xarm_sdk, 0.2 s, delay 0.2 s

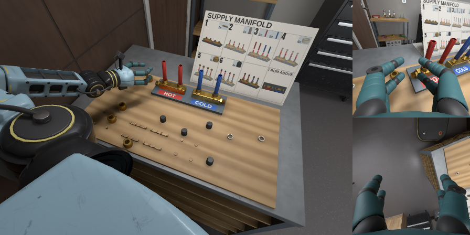R 447 -320 360, 0 0 -100, 0 100 0, 112, tips 19 -66 131, 19 66 131, -19 66 131, -19 -66 131. L 427 530 125, 95 -1 -30, 1 -100 7, 27, tips 18 22 131, 19 -22 131, -19 -22 131, -19 21 131. Base. Head 44 53. Camera 106 52 561, 44 42 -80, 69 -72 0
right.set_servo_cartesian([446.6, -319.7, 360.2, -179.9, -0.1, 180.0])
right.set_gripper_position(850)
right.move_thumb(18.6, -65.9, 131.1)
right.move_index(18.6, 65.8, 131.2)
right.move_middle(-18.6, 65.8, 131.2)
right.move_ring(-18.6, -65.8, 131.2)
left.set_servo_cartesian([427.4, 530.4, 125.2, 167.7, -72.0, 12.3])
left.set_gripper_position(205)
left.move_thumb(18.5, 21.6, 130.5)
left.move_index(18.6, -21.5, 131.1)
left.move_middle(-18.6, -21.5, 130.6)
left.move_ring(-18.6, 21.4, 130.7)
base.move(0.0, 0.0, 0.0)
head.move(43.7, 52.8)

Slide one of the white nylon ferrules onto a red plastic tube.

right.set_servo_cartesian([446.8, -319.5, 360.2, -179.9, -0.1, 180.0])
right.move_thumb(18.6, -65.8, 131.2)
right.move_index(18.6, 65.7, 131.2)
right.move_middle(-18.6, 65.7, 131.2)
right.move_ring(-18.6, -65.7, 131.2)
left.set_servo_cartesian([406.2, 557.4, 106.0, 175.7, -51.3, 12.1])
left.set_gripper_position(209)
left.move_thumb(18.5, 22.3, 130.6)
left.move_index(18.6, -22.5, 131.1)
left.move_middle(-18.6, -21.6, 130.5)
left.move_ring(-18.6, 22.3, 130.7)
base.move(-0.1, 0.0, 0.0)
